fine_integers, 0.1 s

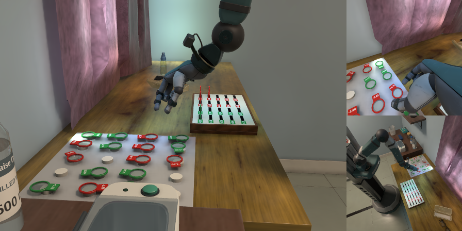R 561 203 102, 11 56 -82, 90 -41 -16, 26, tips 15 19 125, 15 75 125, 6 43 74. Base. Camera 85 833 354, 54 -77 -33, -82 -58 0
56087,20304,10216,-22466,-13728,-5624,2552,1498,1885,12465,1521,7539,12515,597,4335,7387,0,0,0

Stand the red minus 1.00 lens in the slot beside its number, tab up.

54857,26513,10102,-21590,-14707,-5022,2598,1561,1833,12461,1517,7543,12512,574,4260,7333,-1,0,0
